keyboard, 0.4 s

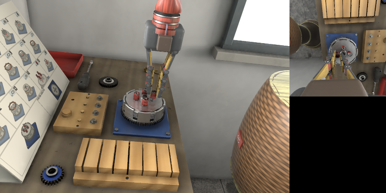R 66 322 543, 0 100 0, -100 0 -2, 14. Base. Camera 1256, 6 55 84, 99 -12 0

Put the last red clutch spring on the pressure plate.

> a1 f1 z10
